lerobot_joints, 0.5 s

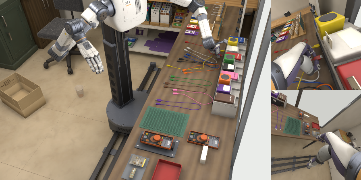R joints -14 59 57 126 75 -102 9, 360 -479 371, 0 0 -100, 100 0 0, 96, tips 15 -12 123, 21 106 124, 4 106 125, -13 107 122, -28 104 102. L joints 53 49 -84 80 38 -97 170, 514 457 26, 27 22 -94, 54 -84 -4, 5, tips 18 -33 106, 18 -60 108, 7 -45 63, -10 -43 57, -22 -42 51. Torso joints 788. Base. Camera 1426 -1067 1237, -59 46 -66, 66 75 -6
{"right_j1.pos": -14.4, "right_j2.pos": 59.1, "right_j3.pos": 56.6, "right_j4.pos": 126.0, "right_j5.pos": 75.3, "right_j6.pos": -101.6, "right_j7.pos": 9.2, "right_grip.pos": 100, "right_thumb_x.pos": 15.0, "right_thumb_y.pos": -12.0, "right_thumb_z.pos": 123.1, "right_index_x.pos": 21.1, "right_index_y.pos": 105.6, "right_index_z.pos": 124.2, "right_middle_x.pos": 4.0, "right_middle_y.pos": 106.3, "right_middle_z.pos": 125.3, "right_ring_x.pos": -12.5, "right_ring_y.pos": 106.7, "right_ring_z.pos": 121.6, "right_little_x.pos": -28.1, "right_little_y.pos": 104.4, "right_little_z.pos": 102.2, "left_j1.pos": 52.5, "left_j2.pos": 48.8, "left_j3.pos": -84.0, "left_j4.pos": 80.3, "left_j5.pos": 38.3, "left_j6.pos": -96.6, "left_j7.pos": 169.5, "left_grip.pos": 5, "left_thumb_x.pos": 17.8, "left_thumb_y.pos": -32.7, "left_thumb_z.pos": 106.3, "left_index_x.pos": 18.1, "left_index_y.pos": -59.7, "left_index_z.pos": 108.0, "left_middle_x.pos": 6.7, "left_middle_y.pos": -45.1, "left_middle_z.pos": 63.2, "left_ring_x.pos": -10.3, "left_ring_y.pos": -42.5, "left_ring_z.pos": 56.6, "left_little_x.pos": -22.1, "left_little_y.pos": -41.6, "left_little_z.pos": 51.1, "t1.pos": 787.8, "forward.pos": 0.0, "left.pos": 0.0, "turn_left.pos": 0.0}

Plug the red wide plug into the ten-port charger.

{"right_j1.pos": -14.4, "right_j2.pos": 59.2, "right_j3.pos": 56.5, "right_j4.pos": 126.0, "right_j5.pos": 75.3, "right_j6.pos": -101.6, "right_j7.pos": 9.3, "right_grip.pos": 100, "right_thumb_x.pos": 14.9, "right_thumb_y.pos": -12.0, "right_thumb_z.pos": 123.1, "right_index_x.pos": 21.1, "right_index_y.pos": 105.6, "right_index_z.pos": 124.3, "right_middle_x.pos": 3.9, "right_middle_y.pos": 106.3, "right_middle_z.pos": 125.3, "right_ring_x.pos": -12.6, "right_ring_y.pos": 106.7, "right_ring_z.pos": 121.6, "right_little_x.pos": -28.1, "right_little_y.pos": 104.3, "right_little_z.pos": 102.2, "left_j1.pos": 52.9, "left_j2.pos": 48.0, "left_j3.pos": -83.7, "left_j4.pos": 77.9, "left_j5.pos": 38.1, "left_j6.pos": -95.8, "left_j7.pos": 168.1, "left_grip.pos": 0, "left_thumb_x.pos": 17.9, "left_thumb_y.pos": -36.5, "left_thumb_z.pos": 104.8, "left_index_x.pos": 19.1, "left_index_y.pos": -54.3, "left_index_z.pos": 105.2, "left_middle_x.pos": 6.7, "left_middle_y.pos": -44.7, "left_middle_z.pos": 63.6, "left_ring_x.pos": -10.6, "left_ring_y.pos": -42.8, "left_ring_z.pos": 56.8, "left_little_x.pos": -21.7, "left_little_y.pos": -41.6, "left_little_z.pos": 51.0, "t1.pos": 787.8, "forward.pos": 0.0, "left.pos": -0.1, "turn_left.pos": 0.0}
